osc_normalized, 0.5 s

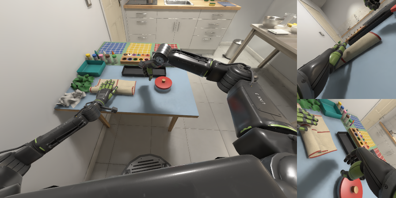R 596 -78 97, 0 0 -100, 91 41 -1, 28, tips 15 25 125, 21 69 125, 4 69 125, -13 68 122, -27 71 109. L 550 174 -5, 52 -10 -85, -83 16 -53, 29, tips 56 -104 74, 27 -143 97, 5 -153 102, -18 -145 97, -40 -125 83. Base. Camera 97 -10 518, 60 -9 -79, -14 -99 0

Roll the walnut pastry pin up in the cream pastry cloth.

[0.000, 0.000, 0.000, 0.000, 0.000, 0.000, 0.41, 0.000, 0.000, 0.000, 0.000, 0.000, 0.000, 0.000, 0.000, 0.000, 0.000, 0.000, 0.000, 0.000, 0.000, 0.000, 0.006, 0.002, -0.035, 0.000, 0.000, 0.000, 0.38, 0.000, 0.000, 0.000, 0.000, 0.000, 0.000, 0.000, 0.000, 0.000, 0.000, 0.000, 0.000, 0.000, 0.000, 0.000, 0.000, 0.000, 0.000]
